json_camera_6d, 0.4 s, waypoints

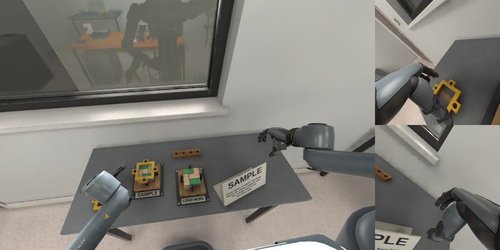R 349 95 633, -1 69 72, -13 -71 69, 62, tips 16 8 123, 27 86 125, 6 86 125, -13 40 66. L -351 283 609, 0 68 73, 95 22 -21, 69, tips 17 13 122, 29 -101 125, 6 -44 75, -13 -40 66. Base. Camera 1518, 0 -69 -72
{"right": {"position": [0.349, 0.095, 0.633], "rotation": [-0.992, 0.088, -0.093, -0.128, -0.714, 0.688], "gripper": 0.062, "thumb": [0.016, 0.008, 0.123], "index": [0.027, 0.086, 0.125], "middle": [0.006, 0.086, 0.125], "ring": [-0.013, 0.040, 0.066]}, "left": {"position": [-0.351, 0.283, 0.609], "rotation": [0.301, -0.696, 0.652, 0.954, 0.218, -0.208], "gripper": 0.069, "thumb": [0.017, 0.013, 0.122], "index": [0.029, -0.101, 0.125], "middle": [0.006, -0.044, 0.075], "ring": [-0.013, -0.040, 0.066]}, "base": [0.000, 0.000, 0.000]}

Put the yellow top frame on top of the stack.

{"right": {"position": [0.349, 0.095, 0.634], "rotation": [-0.992, 0.087, -0.093, -0.127, -0.714, 0.688], "gripper": 0.062, "thumb": [0.016, 0.007, 0.123], "index": [0.027, 0.086, 0.125], "middle": [0.006, 0.087, 0.125], "ring": [-0.013, 0.041, 0.066]}, "left": {"position": [-0.369, 0.312, 0.629], "rotation": [0.192, -0.717, 0.670, 0.981, 0.136, -0.135], "gripper": 0.069, "thumb": [0.017, 0.013, 0.122], "index": [0.030, -0.105, 0.123], "middle": [0.006, -0.044, 0.075], "ring": [-0.013, -0.040, 0.066]}, "base": [0.000, 0.000, 0.000]}
